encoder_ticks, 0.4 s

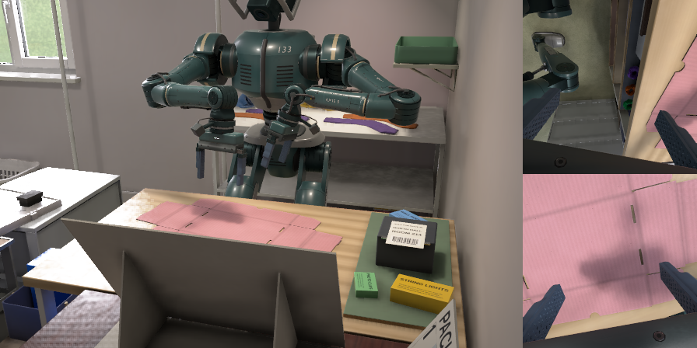R joints 80 9 -80 75 -110 93 73, 532 -7 121, 13 -3 -99, -18 -98 1, 110. L joints 68 45 -82 139 66 -79 -10, 303 76 101, 12 -29 -95, 97 -18 18, 110. Torso joints 332. Base. Camera 1736 482 594, -90 -28 -34, -29 96 -2
2953,2155,1139,2896,798,3110,2881,110,2821,2565,1110,3626,2801,1149,1932,110,332,0,0,2048

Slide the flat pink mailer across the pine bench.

2961,2156,1141,2899,806,3116,2883,110,2831,2565,1119,3630,2816,1142,1935,110,298,0,0,2048
